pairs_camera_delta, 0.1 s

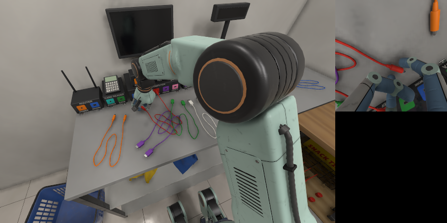R -116 -15 662, -14 55 82, -64 -69 35, 36, tips 0 29 102, 21 13 147, -21 13 147. Base. Head -21 47. Camera 490, 0 -68 -73

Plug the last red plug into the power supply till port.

position x=+0 y=+3 z=+3 grip=+1 thumb thumb_x=+0 thumb_y=+0 thumb_z=+0 index index_x=+0 index_y=+0 index_z=+0 middle middle_x=+0 middle_y=+0 middle_z=+0 | base forward=+0 left=+0 turn_left=+0.0
